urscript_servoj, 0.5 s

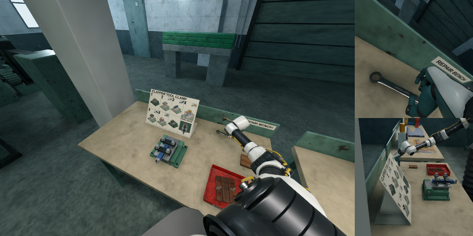R joints 6 52 59 23 -52 57, 352 -735 895, 0 0 -100, 38 -92 0, 20, tips 16 22 106, 17 71 107, 6 44 74, -10 40 66, -21 39 59. Torso joints 456. Base. Camera 62 -52 1568, 65 -41 -65, -53 -85 0
servoj([0.0965, 0.9148, 1.0247, 0.4005, -0.9004, 0.9912])
rq_move(201)
set_thumb([0.016, 0.022, 0.106])
set_index([0.017, 0.071, 0.107])
set_middle([0.006, 0.044, 0.074])
set_ring([-0.010, 0.040, 0.066])
set_little([-0.021, 0.039, 0.059])
set_torso([0.456])
set_base([0.000, 0.000, 0.0000])

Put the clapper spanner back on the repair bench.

servoj([-0.1003, 1.1606, 1.2908, 0.6086, -1.0174, 1.1447])
rq_move(200)
set_index([0.016, 0.071, 0.107])
set_middle([0.006, 0.043, 0.073])
set_base([0.000, 0.000, 0.0002])
